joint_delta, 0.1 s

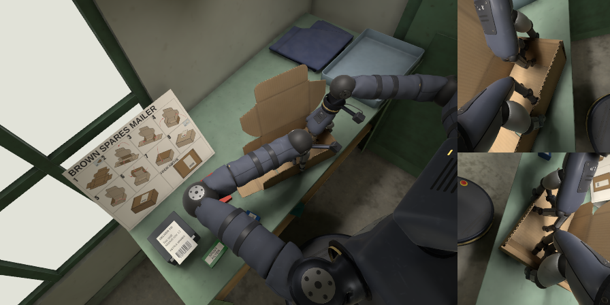R joints 78 41 -78 105 91 -80 -27, 471 -120 841, 0 -31 -95, 1 95 -31, 13, tips 16 31 123, 15 73 125, 7 44 71, -9 40 64, -22 40 58. L joints 86 28 -91 118 70 -76 55, 416 9 836, -24 14 -96, -77 58 27, 38, tips 19 -29 125, 25 -50 124, 1 -114 126, -8 -22 91, -21 -38 94. Torso joints 574. Camera 69 321 1712, 51 -11 -86, -43 -89 -14

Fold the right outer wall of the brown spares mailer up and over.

R515467478485478466523487t501509498i501495499m500500499r499500499l501500499 L494491497473531498474485t495489497i498504498m502499501r500501499l501499501
